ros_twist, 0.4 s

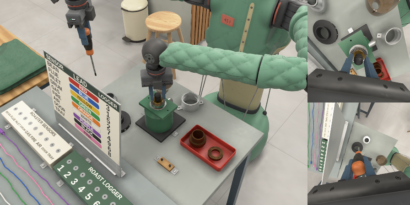R 768 -305 403, 0 1 -100, -91 -41 -1, 29. L 683 -85 166, 0 0 -100, -62 79 0, 34. Camera 1343 394 989, -55 -42 -72, -56 83 -5

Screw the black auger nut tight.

right_twist: {linear: {x: 0.000, y: 0.000, z: 0.000}, angular: {x: 0.00, y: 0.00, z: 0.00}}
right_gripper: {position: 0.023}
left_twist: {linear: {x: 0.002, y: -0.001, z: 0.001}, angular: {x: -0.01, y: -0.01, z: 2.04}}
left_gripper: {position: 0.034}
